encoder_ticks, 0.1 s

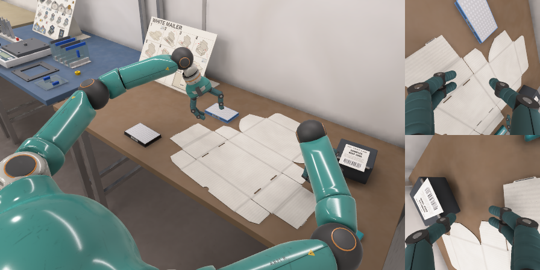R joints 107 61 -60 76 -118 83 57, 732 -280 915, 50 -17 -85, -81 27 -53, 59, tips 0 -39 145, 12 37 146, -12 37 146. L joints 120 55 -66 63 -86 78 -9, 719 155 971, 34 -27 -90, 64 -64 43, 59, tips 0 39 146, 12 -37 147, -12 -37 147. Torso joints 353. Base. Camera -45 -407 1577, 63 49 -60, 63 -78 1
3269,2739,1365,2911,704,2993,2697,59,0,-39,145,12,37,146,-12,37,146,3408,2677,1296,2763,1067,2939,1944,59,0,39,146,12,-37,147,-12,-37,147,353,0,0,2048

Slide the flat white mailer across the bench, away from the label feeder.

3255,2736,1363,2910,696,2978,2701,60,0,-39,145,12,38,146,-12,38,146,3392,2649,1299,2686,1049,2884,1957,59,0,39,145,12,-37,147,-12,-37,147,353,0,0,2048
